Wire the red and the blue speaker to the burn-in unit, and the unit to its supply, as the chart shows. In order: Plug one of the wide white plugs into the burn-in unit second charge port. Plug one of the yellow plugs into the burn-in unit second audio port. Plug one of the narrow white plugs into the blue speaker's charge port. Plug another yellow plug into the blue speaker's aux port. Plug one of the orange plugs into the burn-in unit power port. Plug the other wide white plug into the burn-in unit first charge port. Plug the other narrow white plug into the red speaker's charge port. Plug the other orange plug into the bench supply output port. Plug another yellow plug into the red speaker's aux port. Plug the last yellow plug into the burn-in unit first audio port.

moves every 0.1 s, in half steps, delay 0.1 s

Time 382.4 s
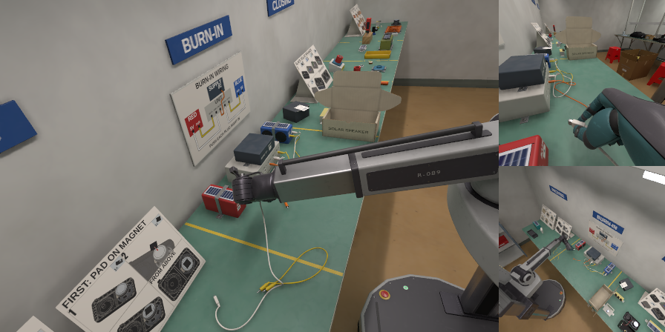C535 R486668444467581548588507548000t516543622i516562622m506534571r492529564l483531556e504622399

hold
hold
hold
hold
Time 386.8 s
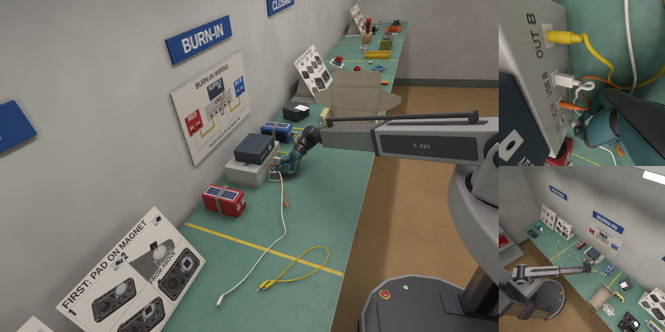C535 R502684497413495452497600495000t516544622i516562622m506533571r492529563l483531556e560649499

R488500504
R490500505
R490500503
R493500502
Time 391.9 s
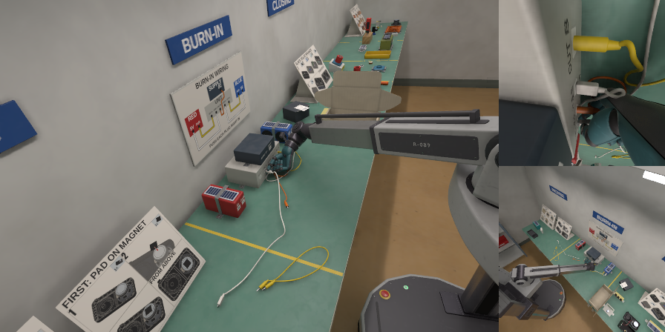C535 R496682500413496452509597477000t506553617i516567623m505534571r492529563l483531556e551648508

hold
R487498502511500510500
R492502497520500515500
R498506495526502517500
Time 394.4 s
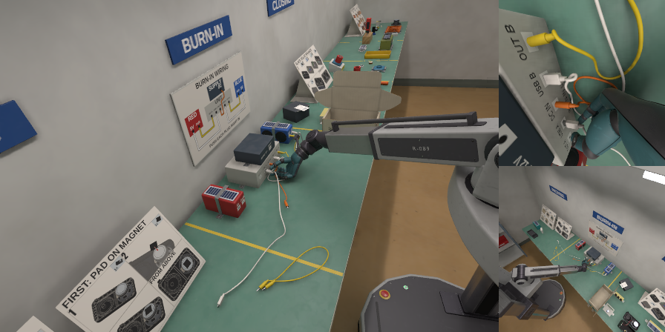C535 R502684495404500474500600500004t515531622i515564622m506536587r492531578l482532571e563647486

Rt500501501i500498500m499500500r499500500l500501500
Rt500496501i500502500m500500501l500500501
Rt501513495i502485495m500500499r500500499l501500500
Rt504530484i506468485m501498496r500499496l502499496
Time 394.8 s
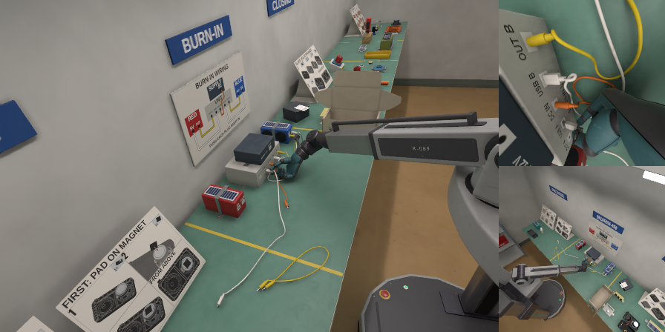C535 R502684495404500474500600500000t515535621i516559621m506536586r491531578l481532570e563647486

Rt505533480i507465481
Rt505533481i507466481m500498496r500499496l502499496
Rt506535479i508464478m500498496r500499496l501499496
Rt507538476i509461475m500499496r500499496
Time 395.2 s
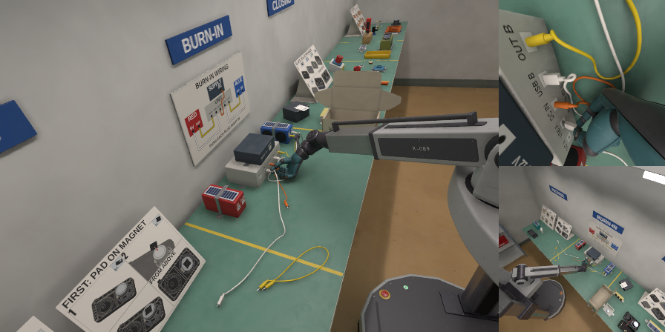C535 R502684495404500474500600500000t515539620i517554621m507534581r491530574l483531565e564647485

Rt507539475i509461474m500499496r500499496l501500496
Rt505535479i508464478m500499496r500499496l501500497
Rt505531483i507470481m500499496r500499496l501500497
Rt506532482i507469480m501499496r500499496
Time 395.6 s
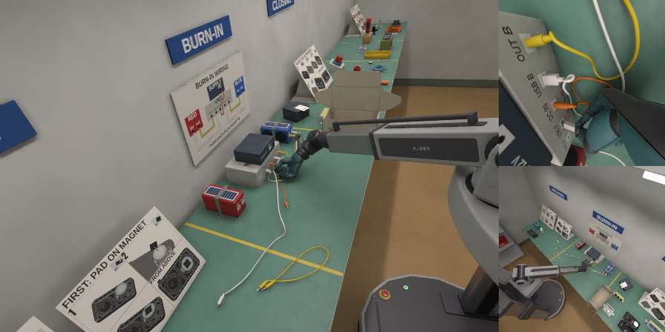C535 R502684495404500474500600500000t515543619i518550619m506534578r492529569l483530560e564647485

Rt506534480i507468478m501499496
Rt508535478i508466477m501499496r500500497l500501499
Rt509536477i508466476m500499496
Rt510537476i508465475
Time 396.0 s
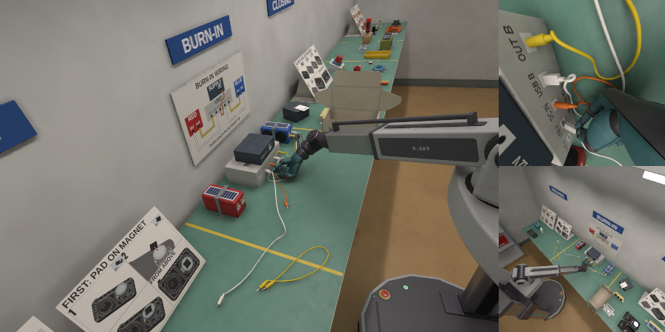C535 R502684495404500474500600500000t511544620i518549619m507534576r492528567l483531558e564647486

R498500499t509535478i507467478m500499498l500500501
R500500500t507521489i504480490m500500504r500500503l500501504
Rt505504499i500498499m500501505r500501506l500499508
R500500500t504493502i498509502m500502511r499503511l499501511
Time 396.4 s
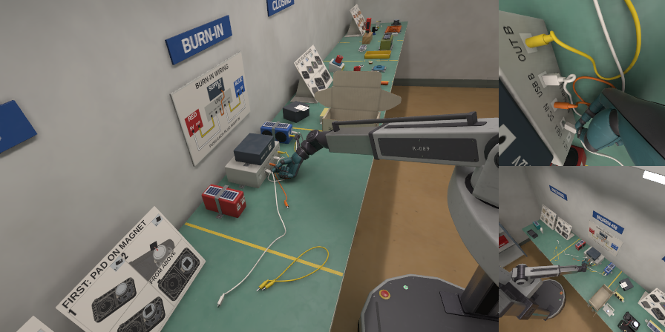C535 R502684495404500474500600500000t511544620i518550619m506535576r492528568l483531560e564647486

Rt503490502i498511503m500501509r499503507
Rt502488501i498512502m500501509r500502505
Rt502488501m500502508l500501502
Rt501494500m500502506r500500501l501501502
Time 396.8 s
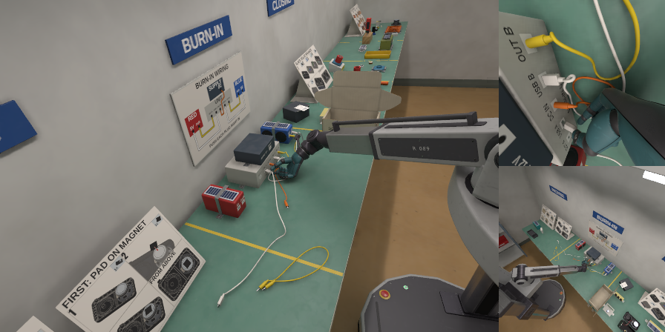C535 R502684495404500474500600500001t515533622i516563622m506536586r491531578l482532569e564647486

Rt500498500
Ri500501500
R498502499500504500500m500501500l500500501
R495502496500512500500m500500499
R491502495500518500500m500500498
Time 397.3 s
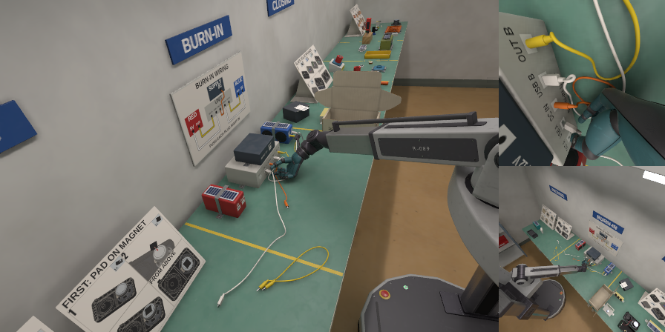C535 R502684495403500476500600500008t515529622i515565623m506538590r491531579l482532570e564647484

R491502495500520500500
R491502495500522500500m500500498
R490500492500522500500m500499498
R490500492499520502500
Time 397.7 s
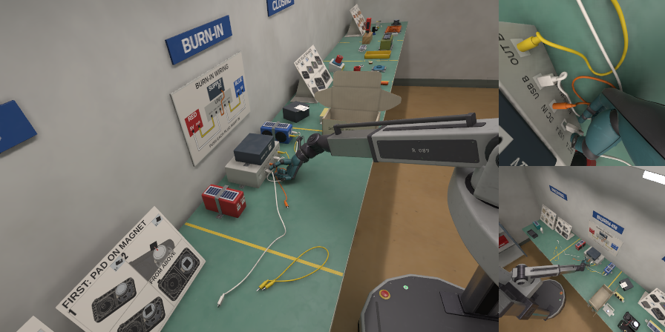C535 R501684495401500488500600500007t515529622i515566623m506537588r491531579l482532570e564647478

R489502494499520502500
R491502495498518499500
hold
hold
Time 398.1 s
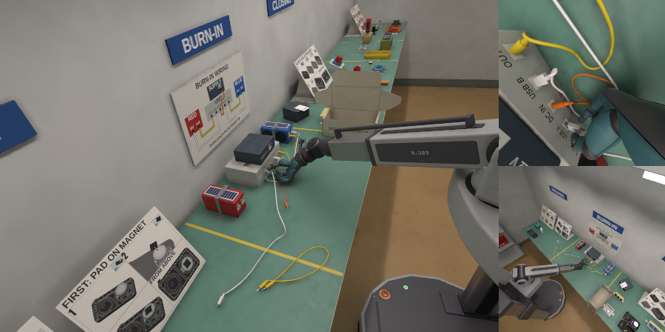C535 R499684494400500503500600500007t515529622i515566623m506536586r491531579l482532570e562646471

R496502499499502502500
hold
hold
hold
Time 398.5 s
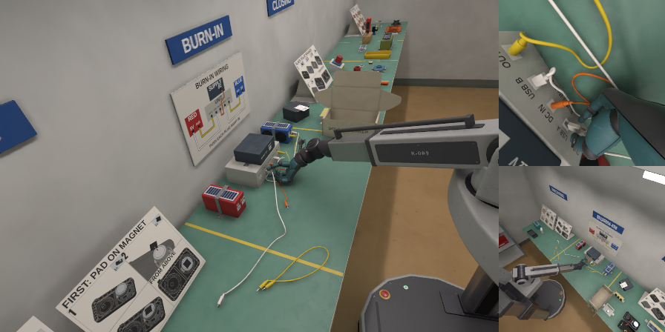C535 R499684494400500503500600500007t515529622i515566623m506536586r491531579l482532570e562647471

hold
R498498499i500499500
R498494499t501508498i501492499m500500499r500500498l501500499
Rt500501500i500499500m500500501r500500499l501500500
Rt500503500i500497499m500500501
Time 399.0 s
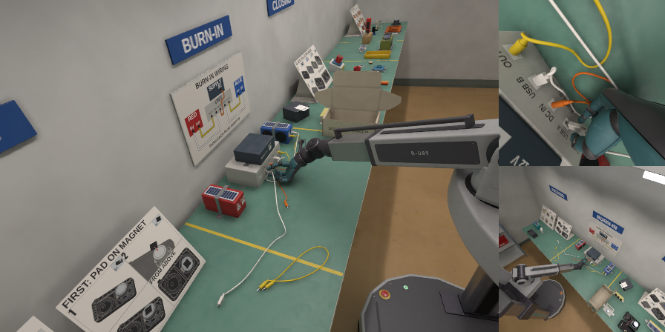C535 R499684494400500503500600500001t515532621i516561622m506536586r491531578l482532570e562646471

Rt500502501i501496499l500500501
Ri501497500
Rt500504500i500504501
Rt500504500i499509501
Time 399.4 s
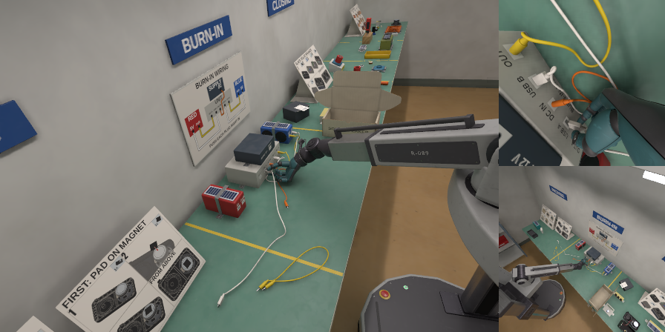C535 R499684494400499504499600500000t515535622i517560622m506536587r491531578l482532570e562646471

Rt499504500
Rt500504500
Rt499504500i499502500
Rt500505500
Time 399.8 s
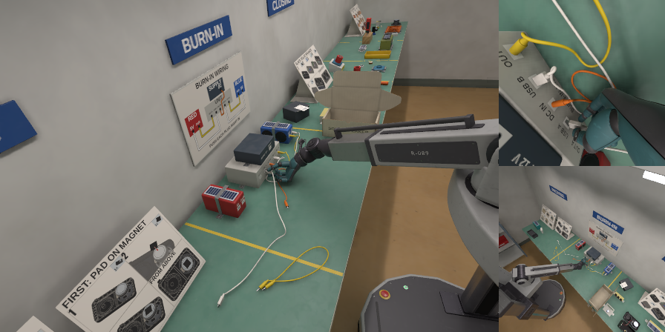C535 R499684494400499504499600500000t515539622i516568623m506536587r491531578l482532570e562646471

hold
Rt500505499m500500499
Rt500506499
hold
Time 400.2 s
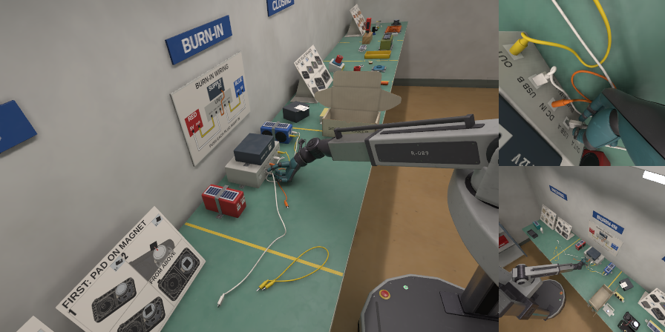C535 R499684494400499504499600500000t515540623i515568623m506537588r491531578l482532570e562646471

hold
Rt499506499
hold
hold
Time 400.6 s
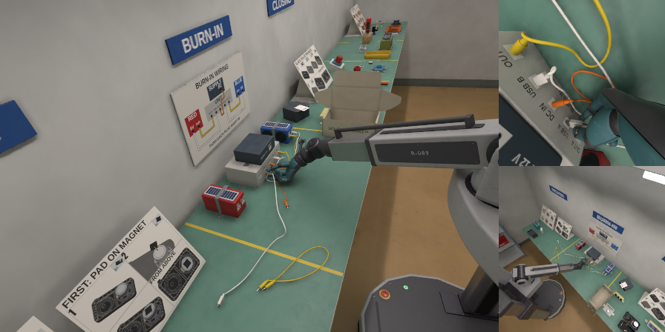C535 R499684494400499504499600500000t516542624i515568623m506538588r491531578l482532570e562646471

Rt501515493i502485497m500498498r500499498l501500499
Rt504530482i506468490m500498496r500499496l501500497
Rt507541470i509457480l502499496
Rt507540470i509459479m501498496r500499496l502499496
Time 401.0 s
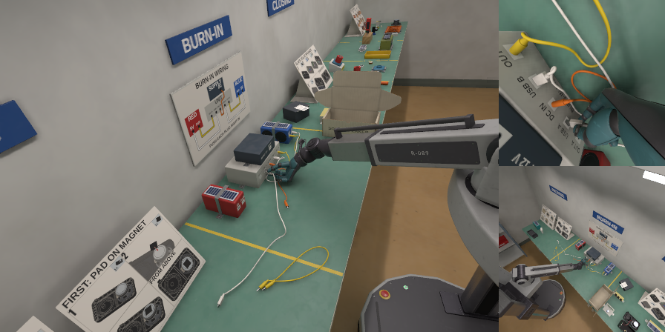C535 R499684494400499504499600500000t516544622i516562622m506538587r491531576l482532568e562646471

Rm501498496r500499496l502500496
Rr500499496l501499496
Rm500498496r500499496l501499496
Ri509459479m500498496r500499496l500499496
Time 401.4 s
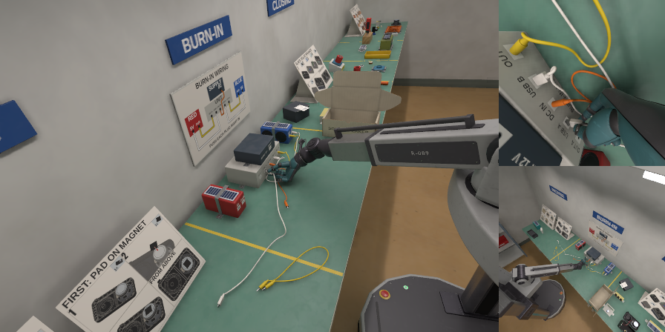C535 R499684494400499504499600500000t517545622i516562622m506538585r492530572l483531563e562646471

Rm500498496r500499496
Rt506539471m500498496r500499496l500500498
Rm500498496r500500496l501501498
R501500504501490498500
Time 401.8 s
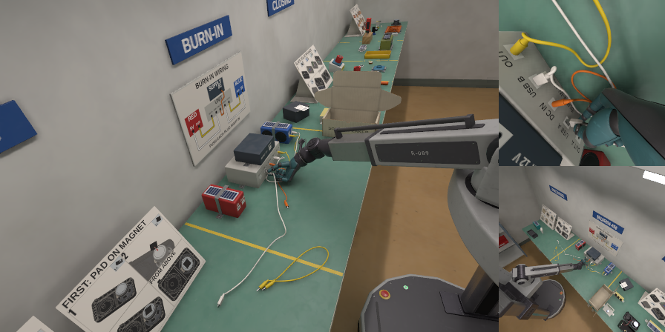C535 R499684494400499504499600500000t517546621i516562622m506537583r492528568l483530559e562646471

R502500507501478498500m501498496r500500496l500501499
R502500511500470500500
R501498511500468500500
R500498513500468500500i509458478m500499496r500500498
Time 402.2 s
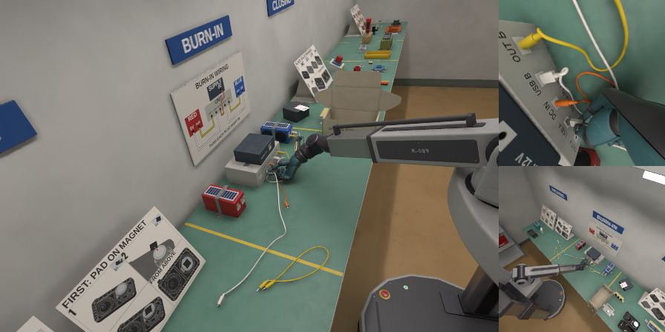C535 R500683495401500484500600500000t517546621i516563622m506537582r492528565l483531556e563646481

R498498512500470500500
R499500510500480500500
R496500505m501499496
R496500501500498500500
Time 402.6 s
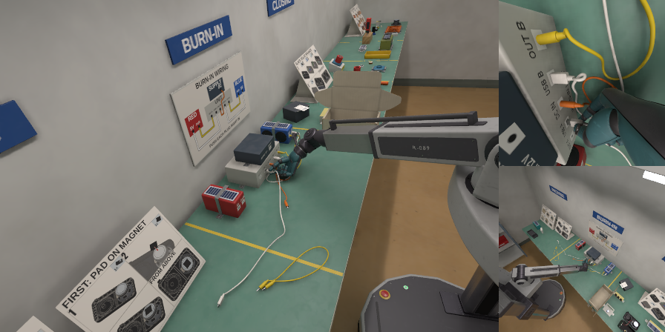C535 R500683496405500470500600500000t516546621i516563622m506537580r492528564l483531556e562646488

Rm501499496
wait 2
Rm500499496
R496498499
R494498498
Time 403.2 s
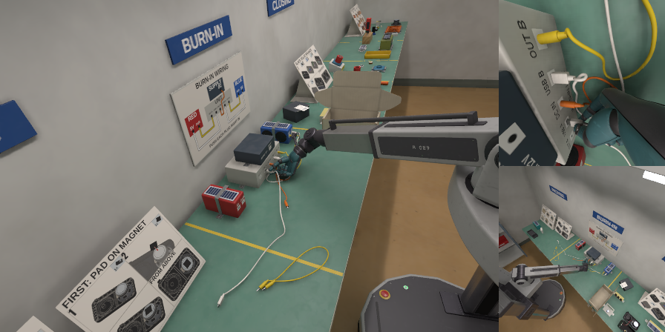C535 R500683496405500469500600500000t516546621i516563622m507536577r492528564l483531556e561646489

R492500499
R490500503494500498500m500498498
R488498504489500496500
R490498505491500497500
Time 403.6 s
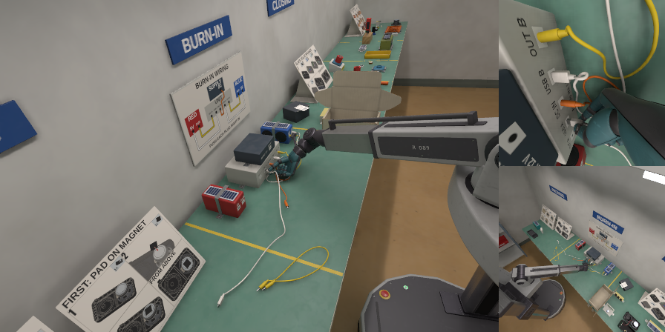C535 R500683496405500469500600498000t516546621i516563622m507536575r492528564l483531556e561646489

Rm500499497
hold
R491500501
R491500501498500499500
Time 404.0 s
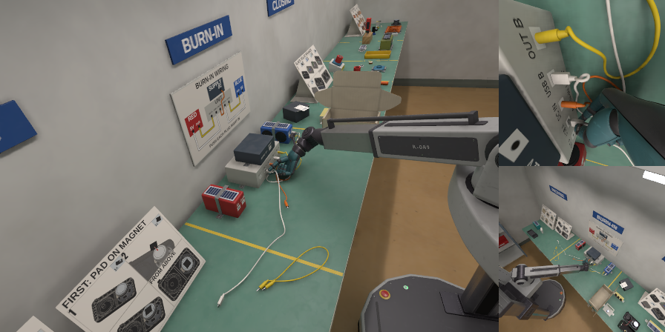C535 R499683497405500469502600494000t515546621i516563622m506535573r492528564l483531556e560646491

R489500502492500499500
R486500504484502497500
R484500505487502495500
R482498504
